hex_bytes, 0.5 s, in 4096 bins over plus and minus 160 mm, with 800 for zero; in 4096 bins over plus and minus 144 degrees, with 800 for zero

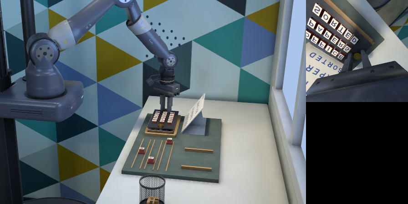R 68 722 1813, -1 100 -1, -74 0 67, 26. Base. Camera 785, 1 36 93, 100 -2 0

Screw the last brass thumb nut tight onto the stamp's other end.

7FF8037F88037FB725BCA800800800
